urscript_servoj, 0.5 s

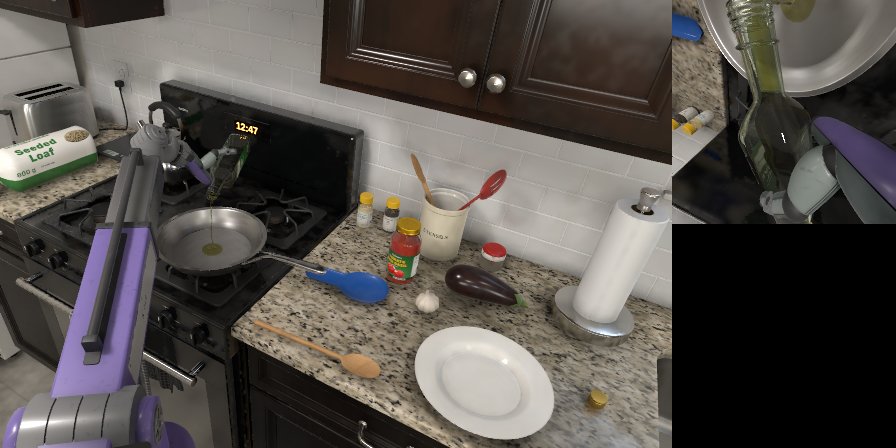R joints 7 102 189 134 73 63, 773 -264 1105, 40 -91 3, 4 -1 -100, 55, tips 16 12 123, 20 82 123, 3 81 123, -13 80 120, -27 74 108. Torso joints 568. Camera -406 -184 1683, 80 -26 -55, -27 -96 6
servoj([0.1141, 1.7889, 0.189, 2.3323, 1.2721, 1.0922])
rq_move(105)
set_thumb([0.016, 0.012, 0.123])
set_index([0.020, 0.082, 0.123])
set_middle([0.003, 0.081, 0.123])
set_ring([-0.013, 0.080, 0.120])
set_little([-0.027, 0.074, 0.108])
set_torso([0.568])

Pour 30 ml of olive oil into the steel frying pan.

servoj([0.1142, 1.7906, 0.189, 2.3336, 1.2730, 1.0913])
rq_move(146)
set_thumb([0.019, 0.053, 0.109])
set_index([0.020, 0.057, 0.120])
set_middle([0.004, 0.061, 0.119])
set_ring([-0.013, 0.076, 0.119])
set_little([-0.027, 0.073, 0.108])
